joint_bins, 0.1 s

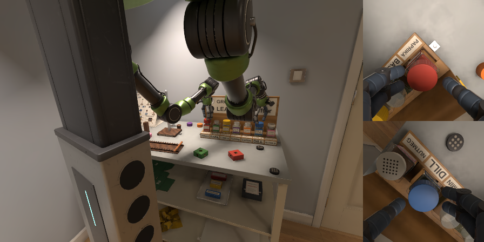R joints -9 44 62 -22 -72 -146, 768 -152 137, 0 0 -100, -91 41 0, 50, tips 0 -34 146, 12 34 147, -12 33 147. L joints -11 33 81 -37 -94 -122, 679 170 137, 0 0 -100, 56 83 0, 52, tips 0 35 146, 12 -34 147, -12 -34 146. Torso joints 629. Base. Camera -277 -403 478, 73 61 -31, 63 -78 -6

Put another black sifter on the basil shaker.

129 120 142 127 122 128 104 128 128 128 128 128 128 128 128 128 131 120 141 127 123 127 116 128 128 128 128 128 128 128 128 128 128 128 128 128
